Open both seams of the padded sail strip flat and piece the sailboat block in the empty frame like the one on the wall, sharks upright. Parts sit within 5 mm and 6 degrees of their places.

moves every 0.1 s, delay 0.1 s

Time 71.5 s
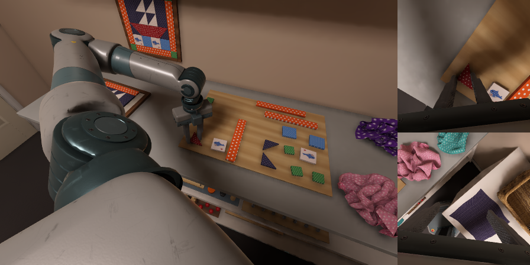C550 R635581219500600500532500405128e635539138 L495642358500600500592500540038e413559373 E552550

L499500500500500500492
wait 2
L498491500
L495482501500501500500
L481474507500506500500
L464474515500512500500
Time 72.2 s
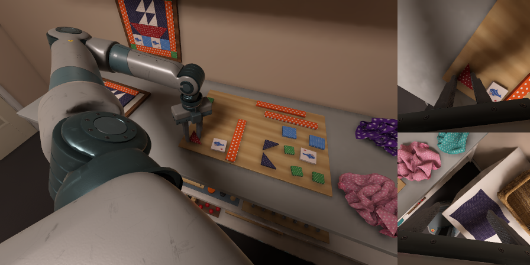C550 R635581219500600500532500405128e635539137 L494639358500600500592500539038e412558372 E552550

R499499499 L445478524500521500500
L433484529500528500500e443460451
L427490532500532500500
L425495533500534500500
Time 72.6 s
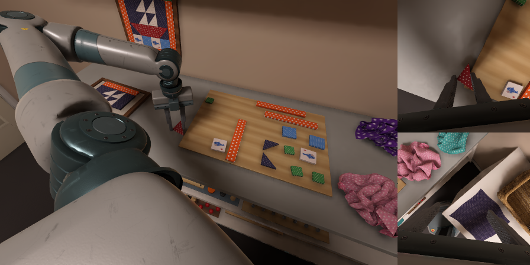C550 R635581219500600500532500405128e636539138 L476632367500600500599500514038e396546361 E552550

L424498533500534501500
L424499533501535501500e471474455
L424499533501535501500e475481459
L423499533501535500500e480487464
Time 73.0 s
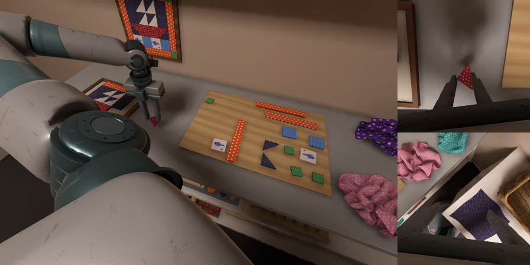C550 R635581219500600500532500405128e636539138 L450632379500600499596500474038e382534343 E552550

L423499534501535500500e484488469
L423499533501535500500e489493477
L425499533501535501500e491499483
L428499532501535501500e493503488
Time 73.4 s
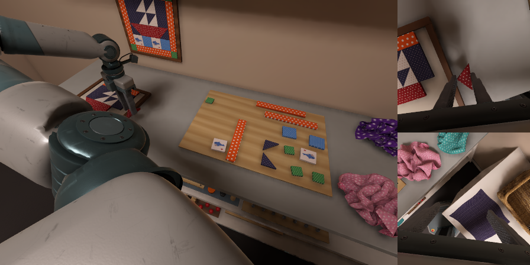C550 R635581219500600500532500405128e636539138 L424632391501600499578499437038e376530331 E552550

L436501528501535501500e495508494
L445504523501534501500
L461508516501528501500
L475510510500521501500
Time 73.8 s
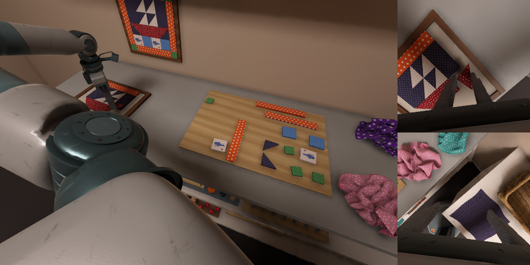C550 R635581219500600500532500405128e636539138 L401633401501600500543500410038e373533328 E552550

L488509505500512501500
L495506502
L499504499
hold
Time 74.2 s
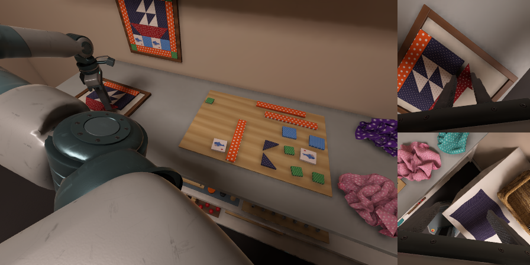C550 R635581219500600500532500405128e636539138 L397636402500600500533500406038e373534329 E552550

hold
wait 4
L501499499
hold
hold
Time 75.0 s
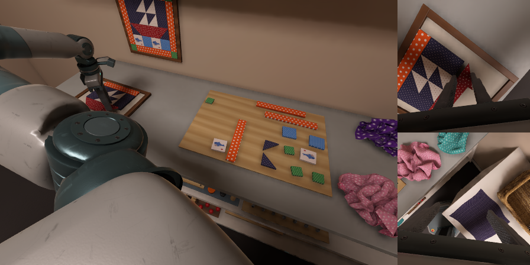C550 R635581219500600500532500405128e636539138 L398637402500600500533500406038e374534329 E552550

hold
L500503501
L500507502
L499509503
L498508503
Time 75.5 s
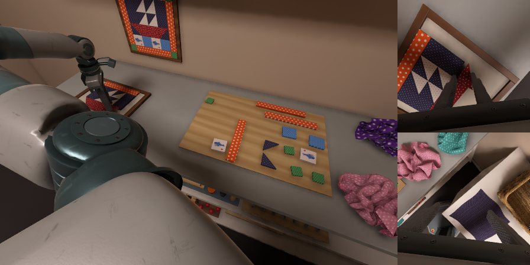C550 R635581219500600500532500405128e636539138 L398638403500600500533500406038e374535330 E552550

L497507503
L498505503
L499504503
L499503502
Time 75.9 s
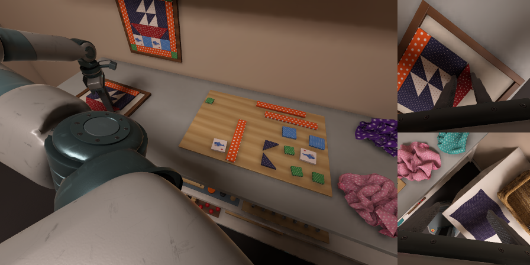C550 R635581219500600500532500405128e636539138 L397641404500600500533500406038e375536332 E552550

hold
L499500500500500500510
L500499500500500500509
L500499499
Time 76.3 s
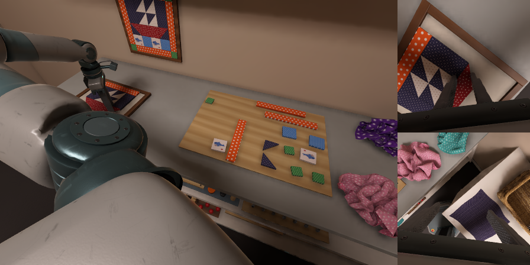C550 R635581219500600500532500405128e636539138 L397642405500600500533500406040e375537332 E552550

L500499499
hold
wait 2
L502490498
L507481497
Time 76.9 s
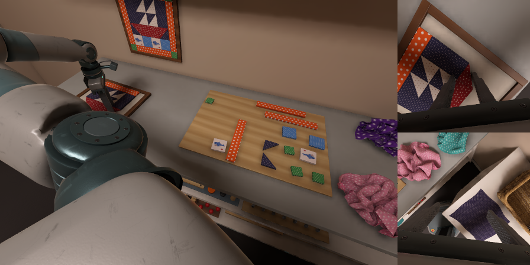C550 R635581219500600500532500405128e636539138 L397641405500600499533500406047e375536332 E552550

L524475494501498500500
L542475490501496500500
L561480485500494500500e505495507
L573486483500493500522e508500514
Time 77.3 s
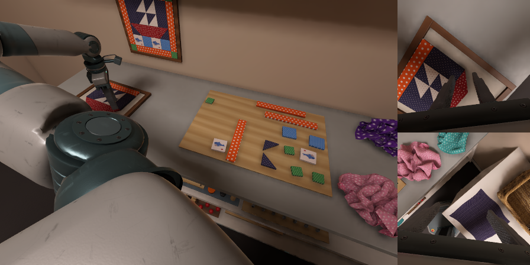C550 R635581219500600500532500405128e636539138 L407634403500600500536501407047e375534331 E552550

L579493481500492500500e512506522
L581497481500492499500
L582498480499492499500
L582499480499492499500
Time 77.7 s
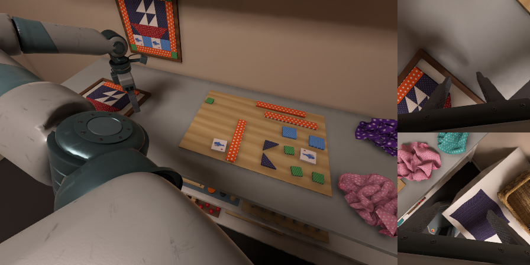C550 R635581219500600500532500405128e636539138 L437632396499600500546501411069e380535340 E552550

L582499480500491499500
L582500480500491499500
L582499481500491499500
L581499481500491500500
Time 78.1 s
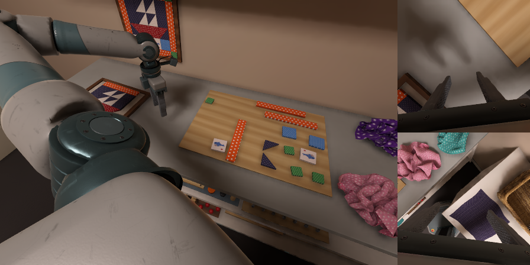C550 R635581219500600500532500405128e636539138 L466632390499600500555501416069e391542355 E552550

L581499481500491500500
L582500480500492499500
L582499480500492499500
L582499481500492499500
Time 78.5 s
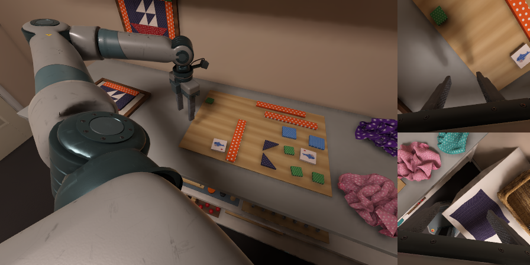C550 R635581219500600500532500405128e636539137 L494632383499600500563501422069e411555371 E552550

L581499481500491500500e577533536
L582499481500491499500e583527531
L581499480500491500500
L582499481500492499500
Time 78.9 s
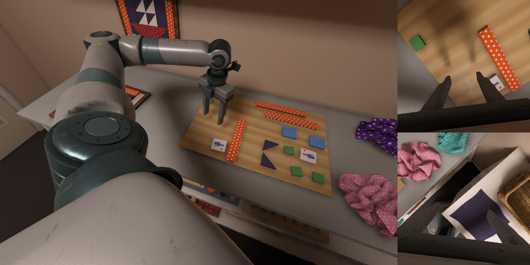C550 R635580219500600500532500405128e635539137 L523631377499600500571501429069e438565383 E552550

L581499480500492499500
L581499481500492499500
L581499480500491500500
L582499481501491499500
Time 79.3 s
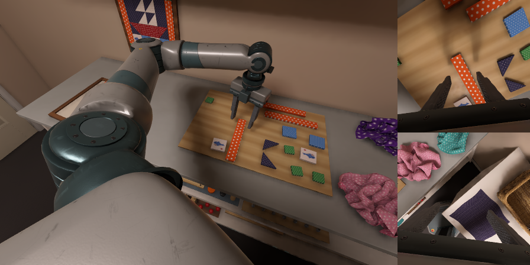C550 R635580219500600500532500405128e635538137 L551631370499600499578500437069e468571386 E552550

L581499481501491499500
L581500481501492499500
L581499481500492499500e581500479
L581499481500492499500
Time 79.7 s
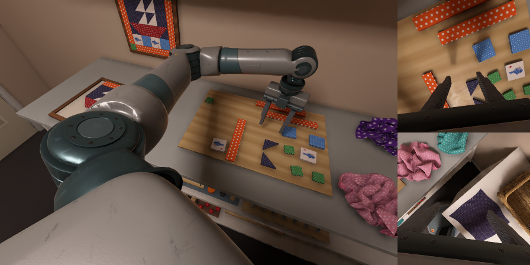C550 R635580218500600500532500405128e635538137 L576631364499600500583501444069e490573383 E552550

L580499482501492499500
L577500483501491499500
L569501485501491499500
L559502487501492499500
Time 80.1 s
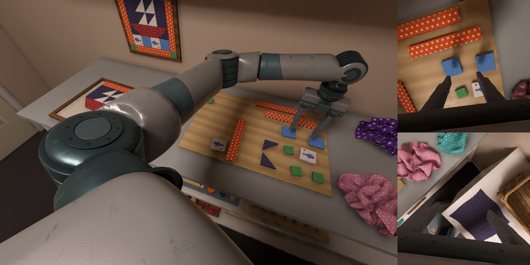C550 R635581218500600500532500405128e635539137 L603632358498600499588501453069e517573373 E552550

L543505491501493498500
L528507495
L513508499500497498500
L504506501
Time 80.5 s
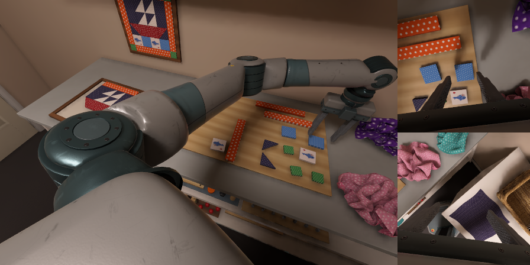C550 R634581219500600500532500405128e634539138 L618634354499600500592501460069e533572362 E552550

L500504501
L499502500
hold
hold
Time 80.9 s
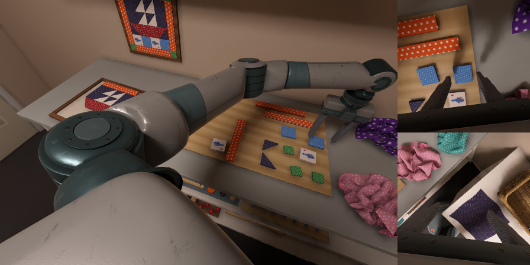C550 R635581218500600500532500405128e635539137 L619636354500600500592500461069e534573361 E552550

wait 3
L498499501
L497499501
hold
hold
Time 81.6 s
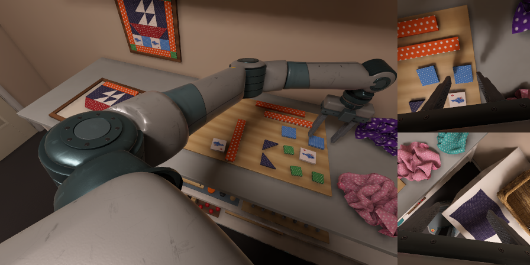C550 R635581218500600500532500405128e634539137 L619636355500600500592500461069e534573361 E552550

hold
L499506501500501500500
L499512501
L498516501500502500500
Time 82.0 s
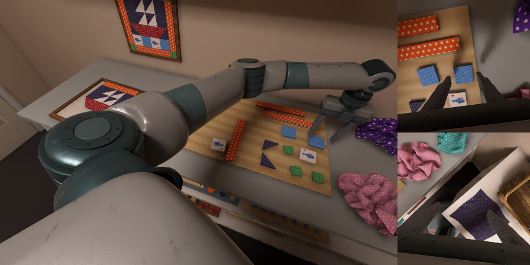C550 R635581218500600500532500405128e635539137 L619637355500600500592500461069e534574361 E552550

L498515500
L498513500
L498510500
L499506500
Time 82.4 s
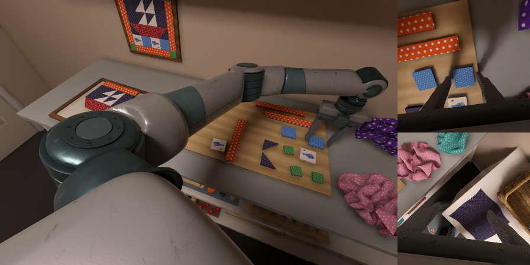C550 R635581218500600500532500405128e635539137 L619643355500600500591500459069e533577360 E552550

L499503500
L499501500
hold
L499500500500500500481
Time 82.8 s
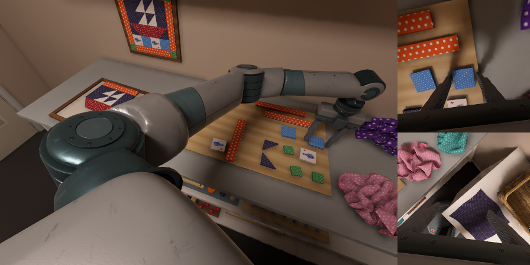C550 R635581218500600500532500405128e635539137 L619644355500600500591500459069e533578360 E552550

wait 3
L498500500500500500492
hold
hold
L497490500e501492501
L493481501
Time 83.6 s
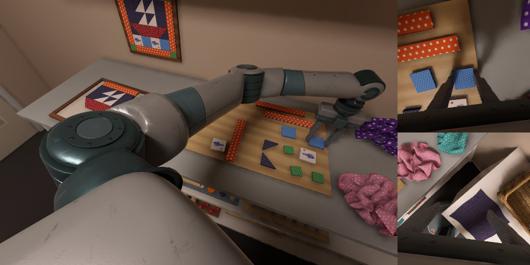C550 R635581218500600500532500405128e635539137 L619644355500600500591500459055e533578360 E552550

L478472504
L459472507
L438476511
L425482513
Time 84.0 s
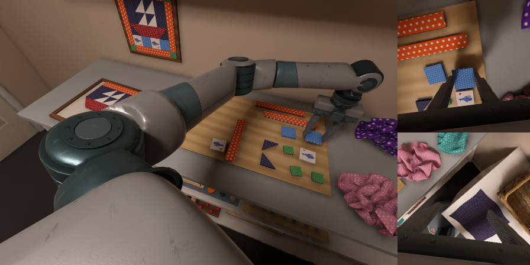C550 R634581219500600500532500405128e634539137 L610636357500600501591500459055e528574366 E552550

L417489514
L415495514e424501532
L414497514e423499527
L414499514e421497522
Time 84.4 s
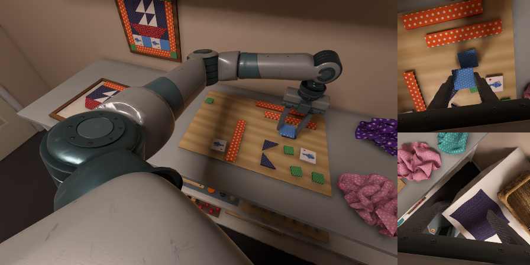C550 R635581218500600500532500405128e635539137 L583632361501600501591499459055e504575378 E552550

L414499513
L415499514
L414500513
L415500514
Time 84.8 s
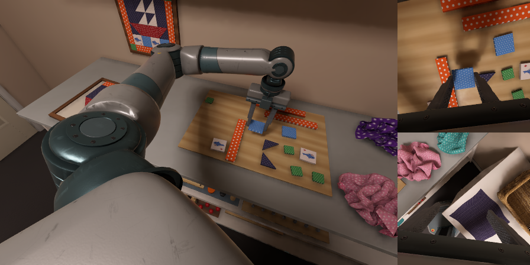C550 R635581218500600500532500405128e635539137 L554632366500600500591500459055e475573385 E552550

L415499514
L415499514
L415499513500501501500
L416499513
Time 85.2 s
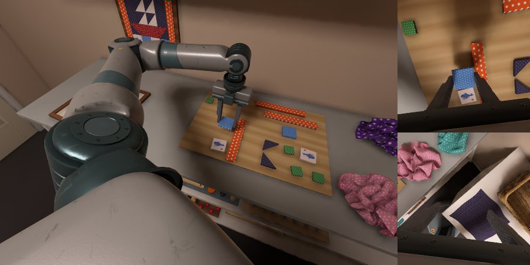C550 R635581219500600500532500405128e635539137 L522632372500600500591500459055e437567382 E552550

L416499513
L416499513
L416499513
L416498513
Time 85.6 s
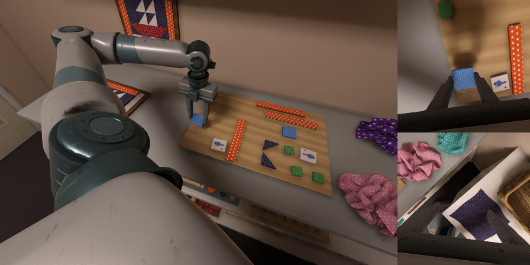C550 R635581219500600500532500405128e635539137 L493632377500600500591500458055e409554370 E552550

L416498513e438458449
L417498513e445461447
L417499513500500500500
L417499513
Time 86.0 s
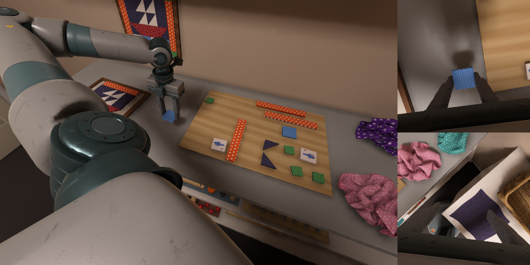C550 R635581219500600500532500405128e636539138 L464632382500600500591500458055e388539352 E552550

L416499514
L416498513e471477452
L416498513
L417499513
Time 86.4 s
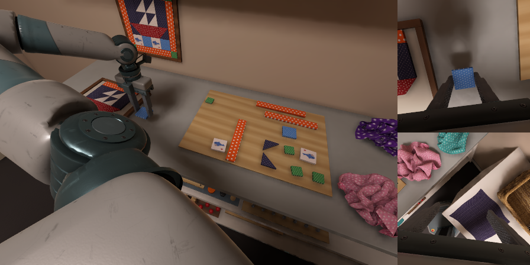C550 R635581219500600500532500405128e636539138 L435632387500600500591499458055e377530335 E552550

L416499513500501501500
L417499513e486494469
L416498513e488500474
L417499513e490505480
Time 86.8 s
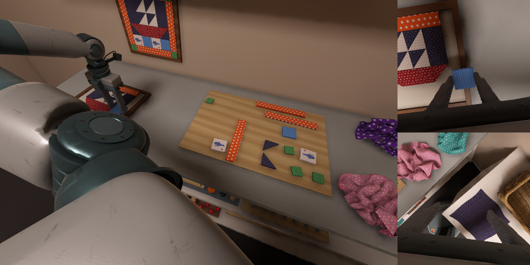C550 R635581219500600500532500405128e636539138 L406632392500600499591499457055e372528323 E552550

L417499513e492507485
L420501512
L428503511
L439507509
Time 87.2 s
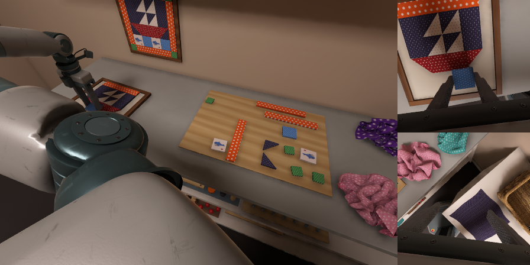C550 R635581219500600500532500405128e636539138 L382632396501600499591499457055e370530320 E552550

L457510507
L473512504
L487511502
L495507500
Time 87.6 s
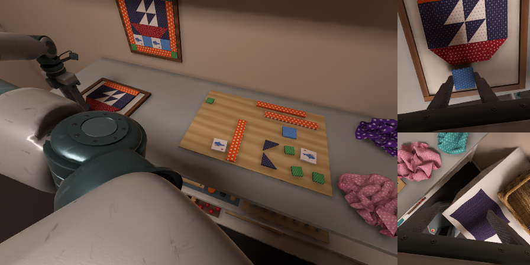C550 R636581219500600500532500405128e636539138 L367636398500600499591500457055e370534320 E552550

L499504499
L500502499
hold
hold
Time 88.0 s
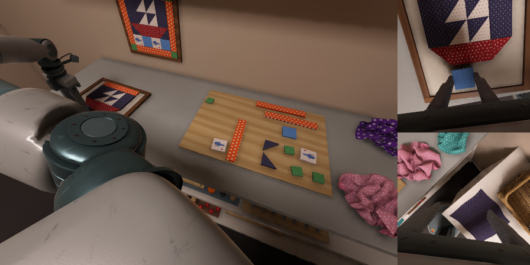C550 R636581219500600500532500405128e636539138 L367638399499600499590500457055e370536321 E552550

hold
hold
hold
L501498498
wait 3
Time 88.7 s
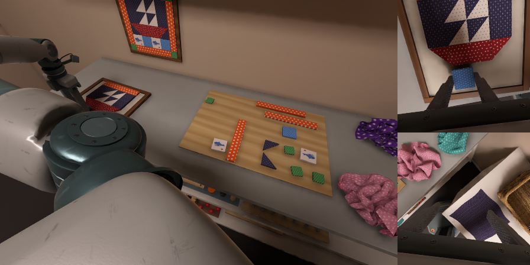C550 R636581219500600500532500405128e636539138 L367638398499600499590500457055e370536321 E552550

L500503499501501500500
L500507500
L501510501
L501509502
L501507502
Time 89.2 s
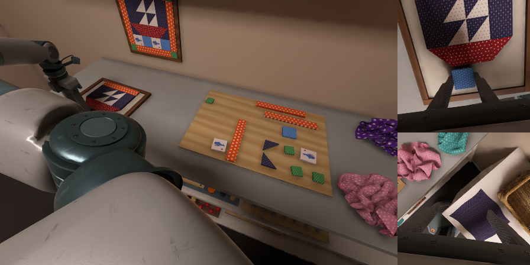C550 R636581219500600500532500405128e636539138 L367640399499600500590501457055e370537322 E552550

L501506502
L501506501
L501506500
L500504500
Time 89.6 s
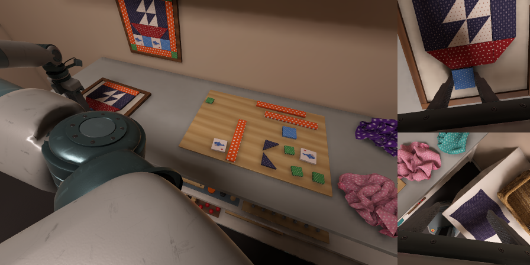C550 R636581219500600500532500405128e636539138 L368643400499600500590501457055e370538323 E552550

L500501499500500500510
L499500499500500500509
hold
hold
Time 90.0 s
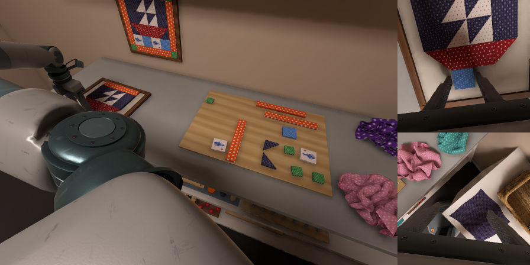C550 R635581219500600500532500405128e636539138 L368644400499600500590500457064e370539324 E552550

hold
hold
L500489499
L503479498
L518471496500504500500
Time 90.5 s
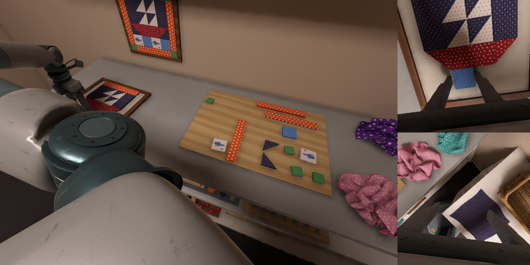C550 R636581219500600500532500405128e636539138 L368643400499600500590501457064e370538324 E552550

L536469493500509500500
L557474490500516500500
L571481487500521500489e501487496
L579490485500524499500
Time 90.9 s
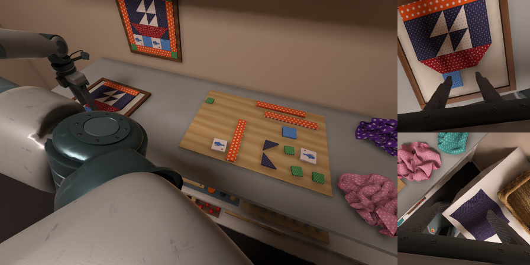C550 R636581219500600500532500405128e636539138 L381633398499600500584501446064e370532321 E552550

L582495483499525499500
L582499482499526499500
L582500481499526499500
L582500479500525499500e511505525
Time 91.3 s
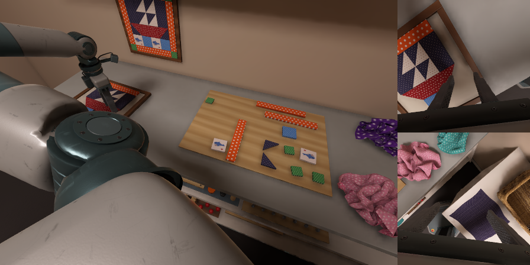C550 R635581219500600500532500405128e636539138 L413632392499600500561501421053e373529325 E552550

L582499478500525499500e513510529
L581499477500525499500e516513534
L580499477499526499500e521516540
L579500475499525499500e525519544
